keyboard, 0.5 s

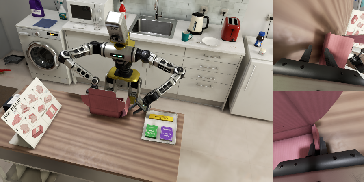R -306 1343 1348, -11 85 -52, -98 0 20, 9. L 8 1332 1308, -76 64 -11, -65 -75 13, 42. Base. Camera 1373, 2 65 76, 100 -3 0

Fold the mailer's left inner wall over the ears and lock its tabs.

R> x2 L> a15 r1 w4 q1 j2
